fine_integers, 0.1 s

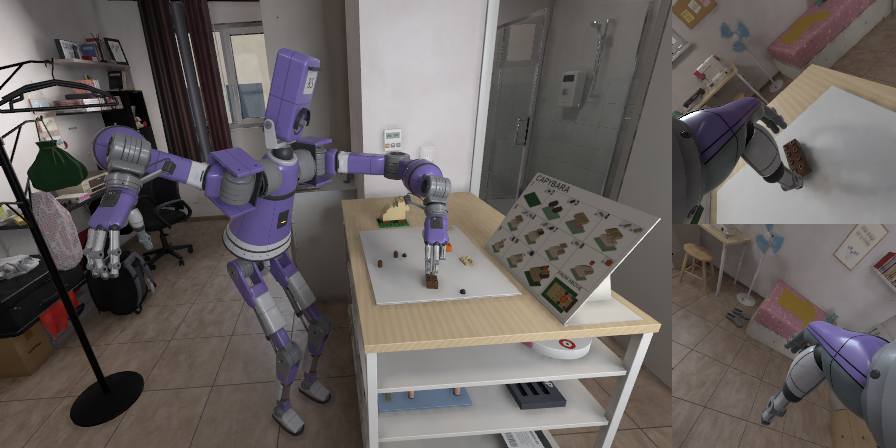R 209 -573 265, 0 -1 -100, 54 -84 1, 96, tips 15 -12 123, 21 106 124, 4 106 125, -13 107 122. L 604 32 73, -1 0 -100, -45 90 0, 79, tips 15 0 124, 24 -93 126, 6 -94 125, -10 -40 66. Base. Camera 911 -788 553, -57 73 -38, 80 60 -6
20927,-57261,26539,30081,8868,-1,9600,1498,-1206,12306,2110,10566,12424,396,10633,12532,-1253,10670,12162,60448,3181,7348,7168,-30533,-61,7885,1480,40,12402,2393,-9328,12568,632,-9362,12521,-1017,-4016,6596,0,0,0

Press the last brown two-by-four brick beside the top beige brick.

20914,-57235,26555,30083,8874,10,9600,1492,-1200,12307,2112,10562,12425,393,10631,12533,-1256,10665,12164,60809,2977,6440,7226,-30602,-30,7916,1493,92,12403,2389,-9325,12571,627,-9453,12517,-994,-4037,6541,-10,-10,2
